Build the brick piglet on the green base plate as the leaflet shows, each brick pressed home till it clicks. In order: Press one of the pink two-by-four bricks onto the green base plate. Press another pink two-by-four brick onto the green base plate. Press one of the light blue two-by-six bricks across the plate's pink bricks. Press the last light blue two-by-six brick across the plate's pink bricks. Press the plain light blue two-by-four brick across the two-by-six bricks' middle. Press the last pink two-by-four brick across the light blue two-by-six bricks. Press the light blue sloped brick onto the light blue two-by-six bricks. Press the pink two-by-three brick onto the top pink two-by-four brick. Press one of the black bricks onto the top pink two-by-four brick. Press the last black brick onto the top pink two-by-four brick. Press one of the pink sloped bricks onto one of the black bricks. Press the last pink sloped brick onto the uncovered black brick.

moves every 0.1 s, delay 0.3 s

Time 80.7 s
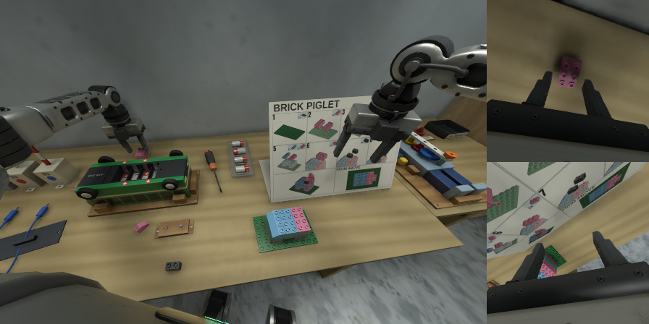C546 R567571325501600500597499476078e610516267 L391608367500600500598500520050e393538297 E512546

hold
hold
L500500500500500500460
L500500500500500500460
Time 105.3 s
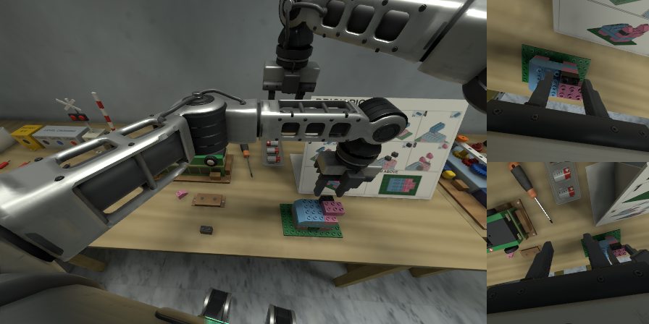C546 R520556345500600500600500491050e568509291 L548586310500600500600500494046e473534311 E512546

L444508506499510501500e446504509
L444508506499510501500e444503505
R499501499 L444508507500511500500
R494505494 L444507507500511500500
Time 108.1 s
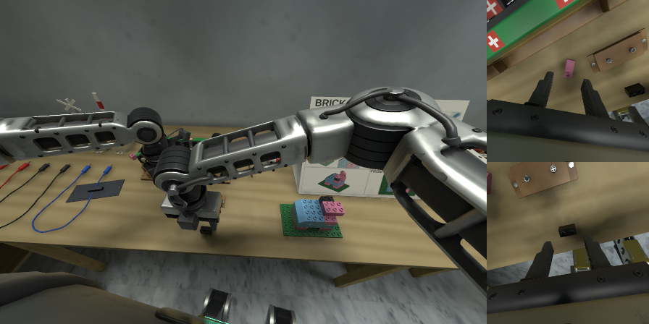C546 R470601291500600500600500491050e540528294 L445600321500600500573500432046e383534286 E512546

R500521500
R500519500
R500515500
R500508500
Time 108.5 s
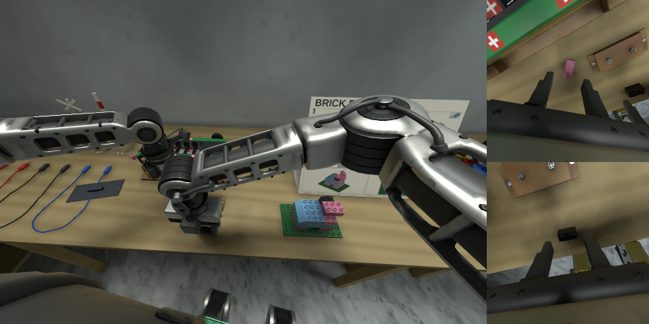C546 R470607291500600500600500492050e539530294 L445600321500600500573500432046e383534286 E512546

hold
R500500500
hold
R500500500500500500460
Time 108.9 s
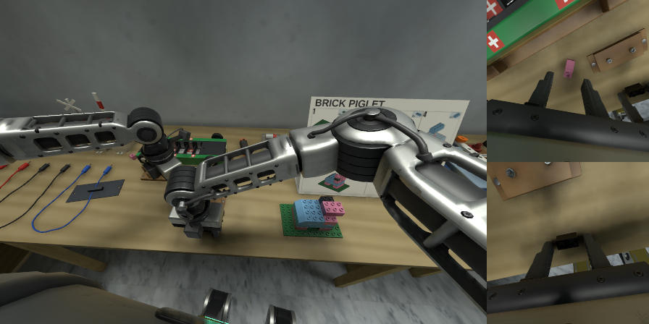C546 R470612291500600500600500492050e539534294 L445600321500600500573500432046e383534286 E512546

R500500500500500500460
R500500500500500500460
R500500500500500500490
R500500500500500500490
R500500500500500500490
R500498500
R500488500
R502476500
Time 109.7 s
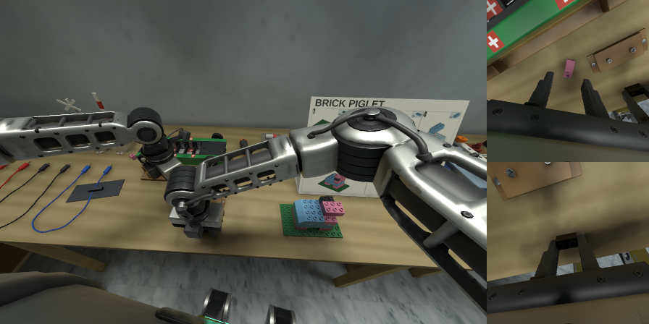C546 R470612291500600500600500492031e539534294 L445600321500600500573500432046e383534286 E512546

R513466500
R527463501500499500500
R541470501
R550480501499499500500
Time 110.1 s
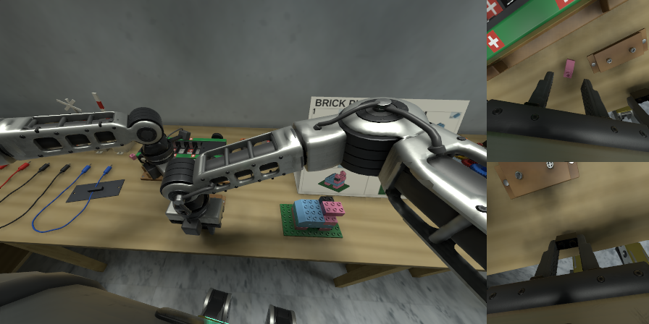C546 R473603291500600500600500492031e542528295 L445600321500600500573500432046e383534286 E512546

R553488501499499500500
R554491501
R555492501500499499500
R555492501
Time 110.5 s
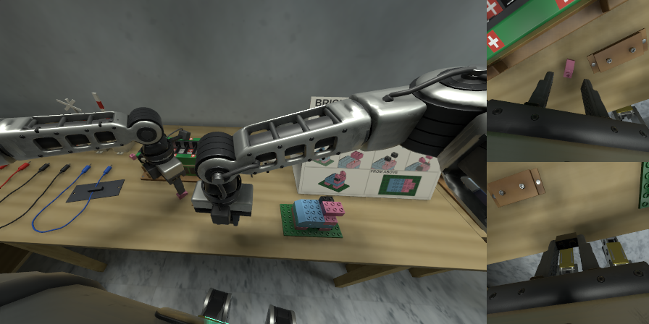C546 R489593292499600500600501493031e557522295 L445600321500600500573500432046e383534286 E512546

R555492501500499500500e553490475
R555492501500499500500
R555492501500498499500
R555492501
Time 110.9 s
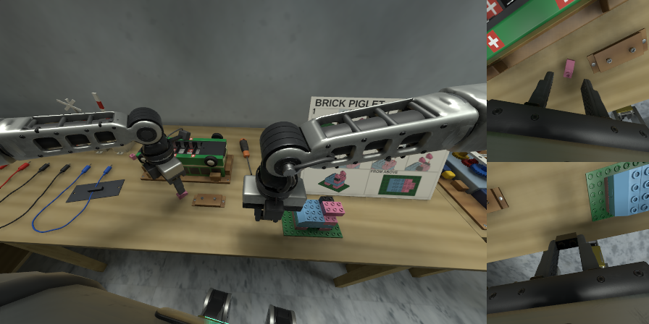C546 R516589292499600500600501495031e586517286 L445600321500600499573500432046e383534286 E512546

R554494501
R552497501499499500500
R541504501
R528510501
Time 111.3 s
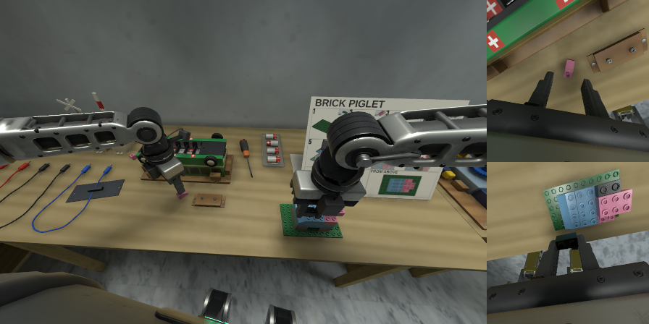C546 R539586293499600500600501497031e606516271 L445600321500600499573500432046e383534286 E512546

R513509500
R504503500
R500500500e500496500
hold
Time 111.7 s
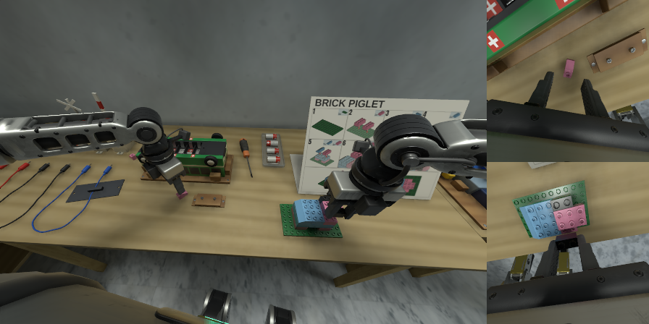C546 R552589294499600499600501498031e615519260 L445600321500600500573500432046e383534286 E512546

hold
R500503501
R499507502
R499511501500499500500
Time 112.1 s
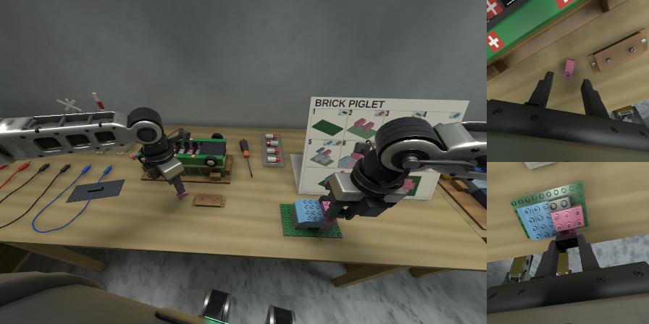C546 R552589294499600500600501498031e614518260 L445601321500600500573500432046e383534286 E512546

R500512501
R500511501
R500509501
hold
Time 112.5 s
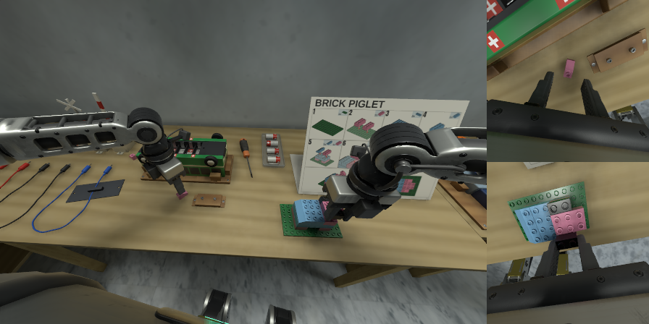C546 R552592294500600499600500498031e614519261 L445601321500600500573500432046e383534286 E512546

hold
hold
R501501501 L500506500500500500488
L500513500
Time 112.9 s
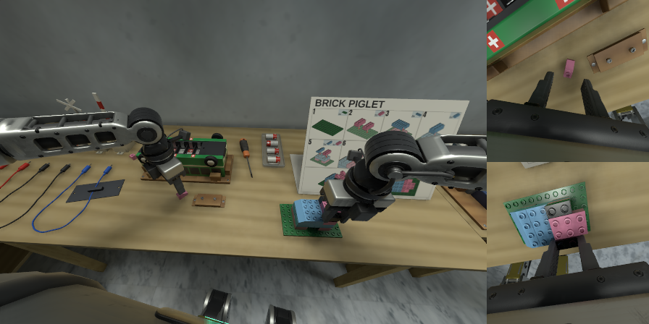C546 R552595294499600500600501498031e614521262 L445601321500600500573500432046e383534286 E512546

R501501501 L501519500
L501521500
R501505500 L500520500
R500509500 L500515500
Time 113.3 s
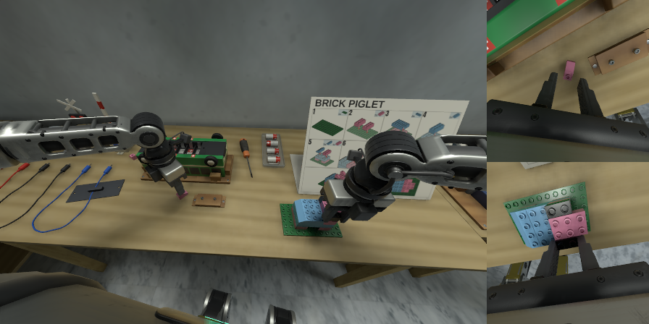C546 R552595295499600500600501499031e614521262 L445604321500600499573500432034e383535286 E512546

R500512500 L500508500
R500514500
R500514500500500500500 L500501501
hold
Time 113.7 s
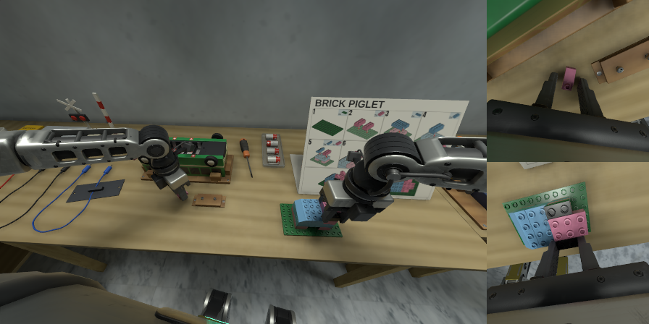C546 R552596295500600500600500498031e614522263 L445612321500600500573500432034e384538288 E512546

R500507499
R500502499
R500501500
hold
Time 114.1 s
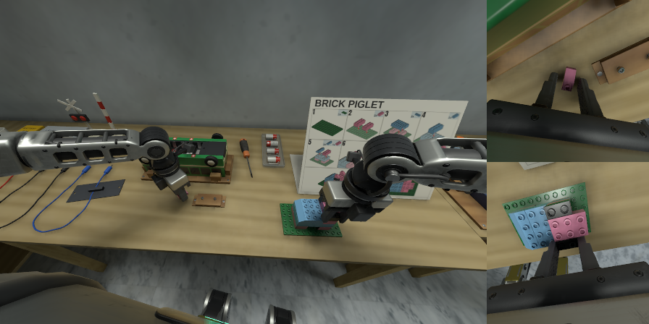C546 R552596295500600501600500498031e614522263 L445612321500600500573500432034e384538288 E512546

hold
hold
R500501499500500500515 L500500500500500500466
hold
hold
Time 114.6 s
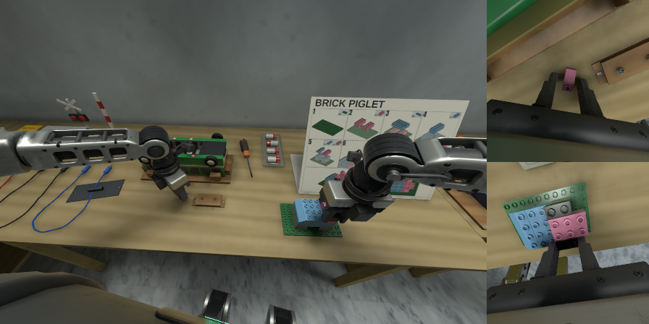C546 R552596295500600500600500498031e614522262 L445612321500600500573500432034e384538287 E512546

hold
hold
hold
R500498501 L500498500
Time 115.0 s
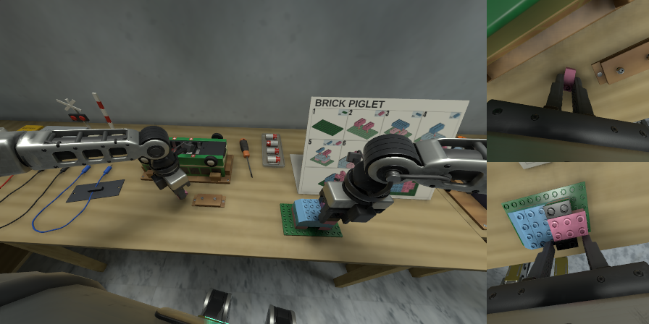C546 R552596294500600500600500498046e614522262 L445612321500600500573500432015e384538287 E512546

R500488501 L500488500
R503476500 L503476500500502500500
R516469497 L514466498500506500500
R532469495e517487465 L528463496500509500500
R545478493 L542471494500511500500
R551488491 L550482493500512500500e534499534
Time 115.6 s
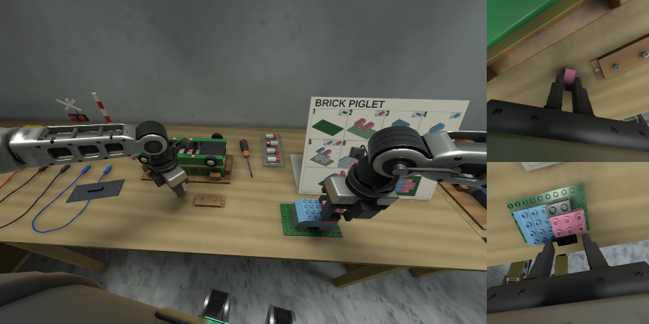C546 R553590294500600500600500499046e616519258 L446605321500600500572500430015e384536288 E512546

R554494491 L554489493500512500500e542500536
R555496491 L555491493500512500500e546499534
R555497491 L556493492500512499500
R553500492 L555493492500512499500
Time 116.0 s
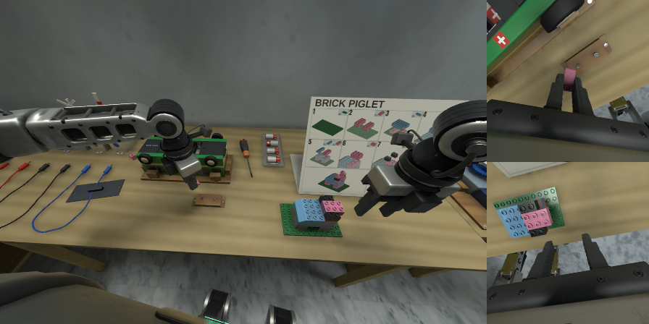C546 R573581292499600501600501498046e624519238 L464594318500600500559500419015e397535301 E512546

R542507494 L555493492500511500500
R527512496 L555493493500511500500
R513510498 L555493493500512499500
L555492493500512499500
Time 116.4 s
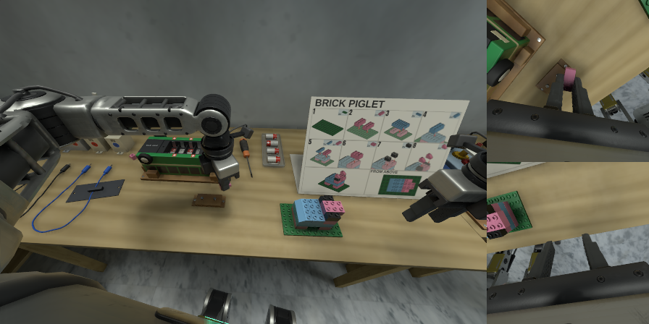C546 R595580288499600500600501498046e626524222 L488590315500600500544500410015e419535313 E512546

R500500500 L555492493500512499500
L555493492500512500500e556493499
L555493492501512500500e555491495
L555493492501512499500e553492491
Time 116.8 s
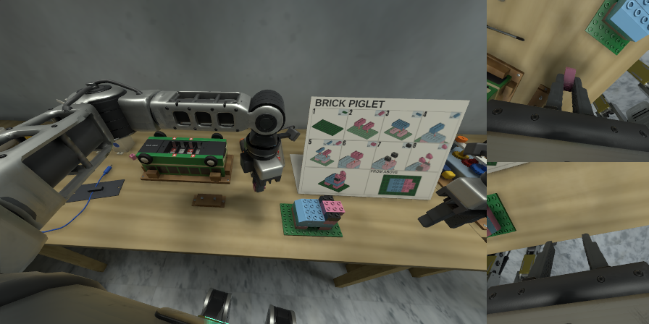C546 R601584288500600500600500498046e626524220 L509588313500600500530500405015e437535317 E512546

L555495493500512499500
L553498493500511499500
R500500500 L542505494500509499500
L528511497501507499500
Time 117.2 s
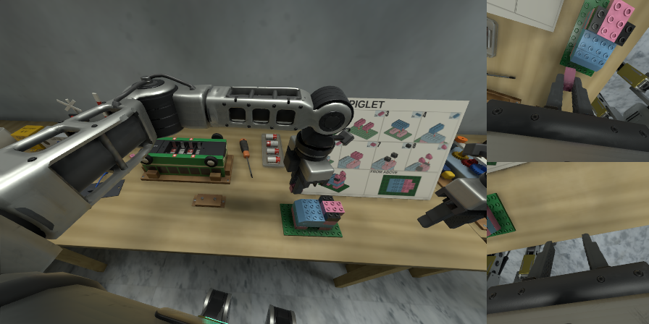C546 R600583287500600500600500498046e626524220 L535584309499600500510500401015e467531313 E512546

L513509500
hold
L500500500500500500500
hold
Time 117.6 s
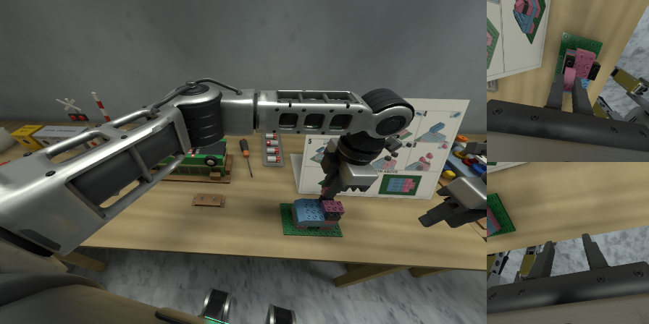C546 R600583287500600500600500498046e626524220 L551586307500600500498500400015e479532308 E512546

hold
L500505501
L500509502
L500509501
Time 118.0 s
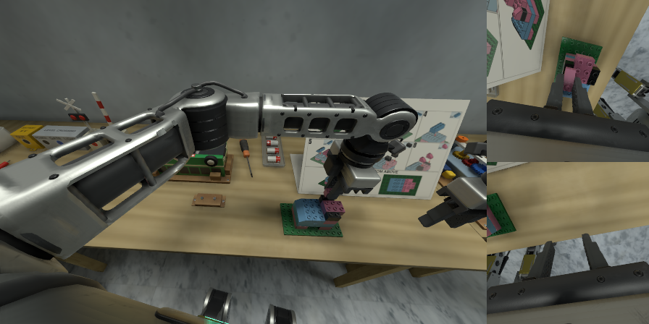C546 R600583287500600500600500498046e626524220 L552587308500600500498500400015e479533308 E512546

L500506500
L500504500
hold
hold
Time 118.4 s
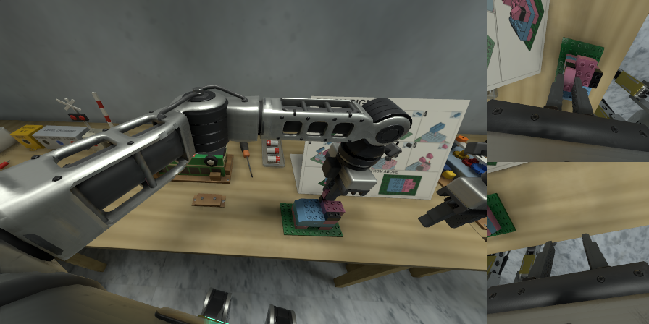C546 R600583287500600500600500498046e626524220 L552590308500600500498500400015e479534308 E512546

L501501501
hold
hold
L501502500
L501505500
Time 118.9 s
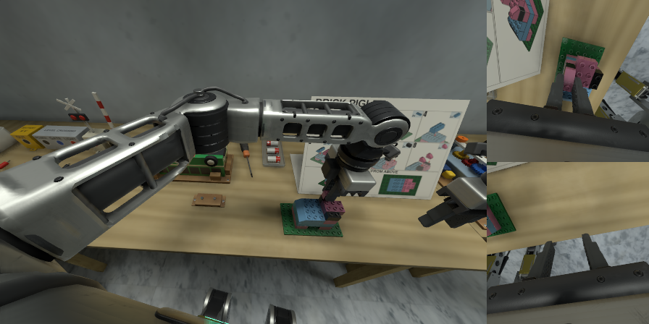C546 R600583287500600500600500498046e626524220 L552590308500600500498500400015e480534307 E512546

L500509500
L500512500
L500514500
L500515500
L500514500
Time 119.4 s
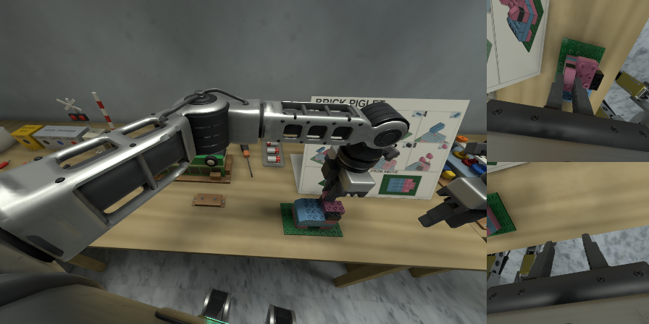C546 R601583288500600500600500498046e627524220 L552591308500600500498500400015e480535308 E512546

L500508500
L500503500
L500502500
hold
